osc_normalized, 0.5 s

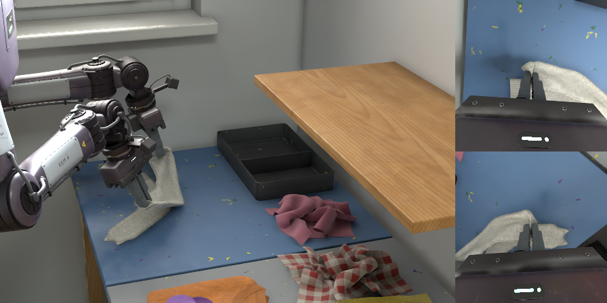R 361 42 83, 34 5 -94, -58 -77 -25, 4. L 412 281 85, 28 3 -96, 26 -97 4, 3. Base. Camera 300 -1371 845, 15 90 -42, 99 -16 1

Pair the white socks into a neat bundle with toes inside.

[-0.272, 0.022, -0.314, -0.232, 0.288, -0.015, 0.90, -0.318, 0.045, -0.340, -0.082, 0.266, 0.034, 0.67, 0.000, 0.000, 0.000]
